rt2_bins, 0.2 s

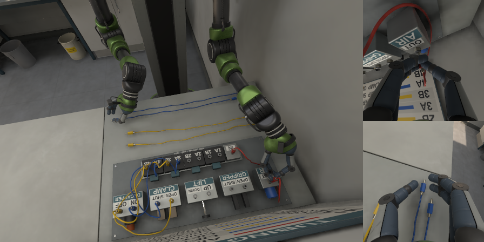R 367 -292 58, -1 -74 -67, -91 -27 30, 21, tips 0 -19 146, 12 18 147, -12 19 147. L 745 283 100, 72 -12 -69, 42 86 29, 0, tips 0 3 142, 12 1 143, -12 -14 147. Base. Camera 813 -20 707, -48 4 -87, 17 98 -5

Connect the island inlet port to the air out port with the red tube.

0 128 128 128 128 128 128 212 128 128 128 128 128 128 128 128 128 128 128 124 128 128 128 255 128 128 128 128 128 128 128 128 128 128 128 128
